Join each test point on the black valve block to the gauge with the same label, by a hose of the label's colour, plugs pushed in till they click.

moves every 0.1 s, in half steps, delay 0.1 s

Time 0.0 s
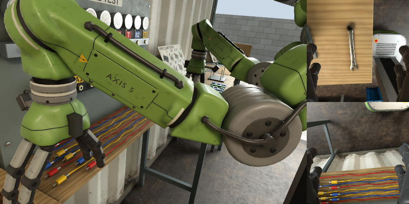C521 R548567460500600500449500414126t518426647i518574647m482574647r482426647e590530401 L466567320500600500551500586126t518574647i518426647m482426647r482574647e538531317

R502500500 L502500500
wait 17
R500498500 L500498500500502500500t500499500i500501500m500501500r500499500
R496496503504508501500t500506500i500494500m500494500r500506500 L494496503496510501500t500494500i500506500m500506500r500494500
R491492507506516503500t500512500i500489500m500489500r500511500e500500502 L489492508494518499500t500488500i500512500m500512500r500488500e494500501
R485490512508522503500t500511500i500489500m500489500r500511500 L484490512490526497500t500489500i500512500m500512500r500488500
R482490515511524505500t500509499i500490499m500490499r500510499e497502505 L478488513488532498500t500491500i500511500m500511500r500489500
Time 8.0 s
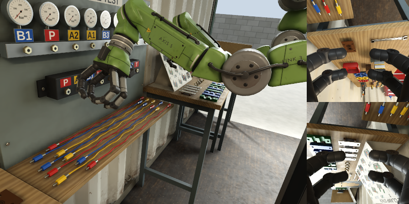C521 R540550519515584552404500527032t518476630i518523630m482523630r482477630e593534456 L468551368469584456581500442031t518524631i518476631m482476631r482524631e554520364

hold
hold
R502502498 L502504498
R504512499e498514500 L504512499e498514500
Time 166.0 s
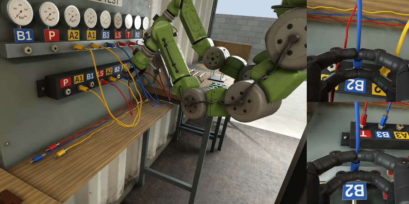C521 R495525518447583519466500406000t518493630i518506631m482505632r482495633e572529476 L478560472453582531457509410000t518507631i518492631m482495632r482505632e543555402

hold
R499500496 L499498496
hold
hold
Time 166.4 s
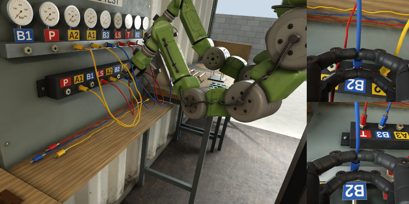C521 R495525518447583519466500406000t518493630i518506631m482505632r482495633e572529476 L478560471453582531457509410000t518507631i518492631m482495632r482505632e543555402

L501498496
hold
hold
hold
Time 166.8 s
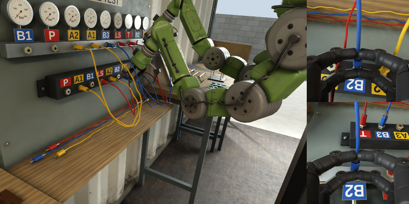C521 R495525518447583519466500406000t518493630i518506631m482505632r482495633e572529476 L478560471453582531457509410000t518507631i518492631m482495632r482505632e543555402

hold
hold
hold
hold
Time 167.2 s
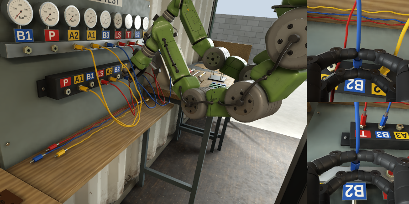C521 R495525518447583519466500406000t518493630i518506631m482505632r482495633e572529476 L478560471453582531457509410000t518507631i518492631m482495632r482505632e543555402

hold
hold
hold
hold
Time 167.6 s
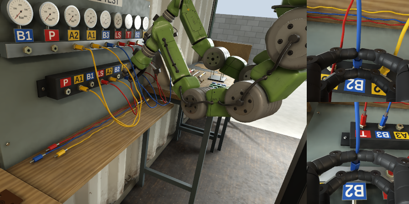C521 R495525518447583519466500406000t518493630i518506631m482505632r482495633e572529476 L478560471453582531457509410000t518507631i518492631m482495632r482505632e543555402

hold
hold
hold
hold
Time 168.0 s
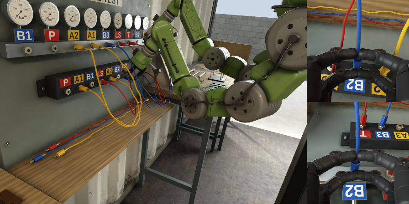C521 R495525518447583519466500406000t518493630i518506631m482505632r482495633e572529476 L478560471453582531457509410000t518507631i518492631m482495632r482505632e543555402

hold
hold
hold
hold
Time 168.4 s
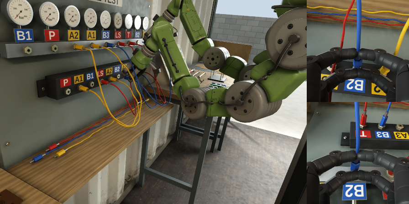C521 R495525518447583519466500406000t518493630i518506631m482505632r482495633e572529476 L478560471453582531457509410000t518507631i518492631m482495632r482505632e543555402

hold
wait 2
R498498498499498494500 L494500501499502494500
R496498499497494490500 L487502506499502490500
R494498499496492488500 L483500506499502492500
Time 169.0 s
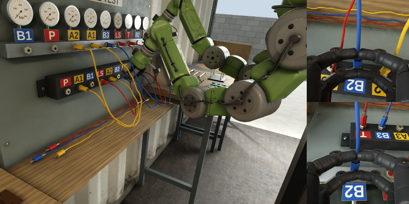C521 R494525518449584518467500406000t518493630i518506631m482505632r482495633e571528476 L478560472455584531457510410000t518507631i518492631m482495632r482505632e542555402

R494500499496494488500 L486498504
R492498501497496492500 L490498503500500500500
R490496501 L494498501
R490496501 L494496501
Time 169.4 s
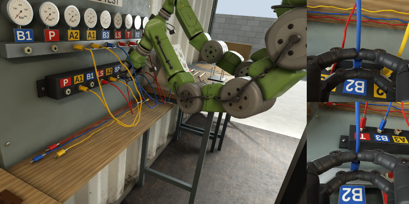C521 R492526518454588514471500404000t518493630i518506631m482505632r482495633e569523477 L475561473457585531456510411000t518507631i518492631m482495632r482505632e539552404

R492498501 L494496499
R494498501 L494498501
R494500501 L492500501
R494498501 L492498501
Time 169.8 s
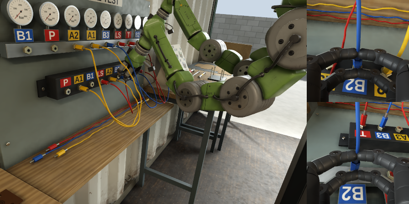C521 R490526519454588514471500404000t518493630i518506631m482505632r482495633e567522478 L473561474457585531456510411000t518507631i518492631m482495632r482505632e539551404

R494496501 L490498501t500493495i500512493m500515490r500484490
R492500501500502500500 L488500502t500491494i500513492m500517489r500482488
R488502504500504502500 L486502502t500490493i500515490m500519487r500481486
R486502504502504502500t500506496i500489493m500486491r500515490 Lt500489493i500517489m500520486r500479485
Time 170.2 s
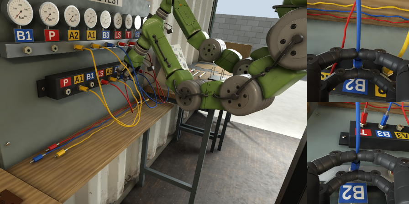C521 R489525520454588514470499405000t518493630i518506631m482505632r482495633e566521479 L472561475457585531456510411000t518507630i518492630m482495632r482505632e538550405

R486502504502504502500t500508495i500487491m500484489r500517488 Lt500488492i500519488m500522484r500477483
Rt500509494i500485490m500482488r500518487 L492500499t500487491i500520487m500523483r500477482
R494502501500502500500t500510493i500484489m500481486r500520485
Rt500511493i500482488m500479485r500522484
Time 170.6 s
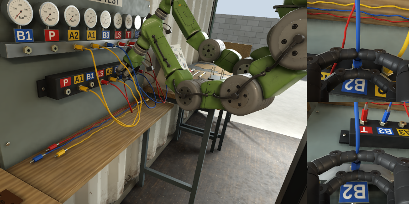C521 R488525520453587516468500405000t519493630i518506630m482505632r482495632e565522479 L472561475457585531456510411000t518507630i518492630m482495632r482505632e537550405

Rt500512492i500480486m500477483r500523482
R494502501t500514490i500477483m500475480r500526479 Lt500485490i500522484m500525480r500474479
R492502503502508502500t500517487i500474478m500471474r500530473 L490500501t500483487i500526480m500529475r500470474
R491502505503514504500i500473478m500470474 L488502504t500482486i500527479m500530474r500470473
R487502506503516504500i500473478r500530473 L484502504i500527478
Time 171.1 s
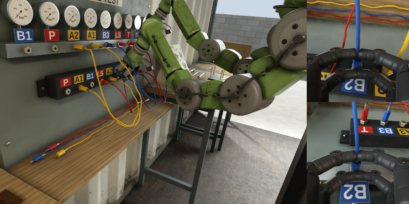C521 R488525521454587517465500406000t519494629i518506630m482505632r482496632e565522479 L471561475457585531456510411000t518507630i518492630m482495632r482505632e537550405

R483504506503514504500 L478504505
R477508509 L468504504i500527479
R471514512 L462506505
R471514512 L465506507
